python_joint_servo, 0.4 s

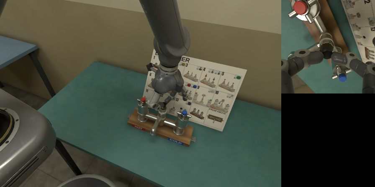R joints 37 36 10 114 -20 33 -4, 506 -239 170, 5 -2 -100, 92 -39 5, 13, tips 0 -21 158, 30 94 176, 0 16 161, -30 95 176. Torso joints 908. Camera 72 -367 661, 62 34 -70, 49 -87 1
arm.servo_j([0.642, 0.629, 0.175, 1.986, -0.352, 0.570, -0.066])
arm.gripper.move(0.013)
arm.move_thumb(0.000, -0.021, 0.158)
arm.move_index(0.030, 0.094, 0.176)
arm.move_middle(0.000, 0.016, 0.161)
arm.move_ring(-0.030, 0.095, 0.176)
torso.move(0.908)

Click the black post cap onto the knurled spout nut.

arm.servo_j([0.638, 0.648, 0.169, 1.984, -0.350, 0.549, -0.056])
arm.gripper.move(0.000)
arm.move_thumb(0.000, -0.011, 0.153)
arm.move_index(0.030, 0.095, 0.176)
arm.move_middle(0.000, 0.001, 0.153)
